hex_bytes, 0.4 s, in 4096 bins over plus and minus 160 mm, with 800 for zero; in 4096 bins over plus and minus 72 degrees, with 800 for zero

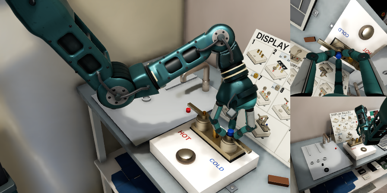R 200 569 615, -1 100 -2, -63 1 77, 23, tips 0 -20 152, 17 10 152, -17 10 152. Base. Camera 693, -2 59 80, 100 4 0

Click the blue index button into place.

80C7EC7A3800800800D5C800800800800800800800800800800800800
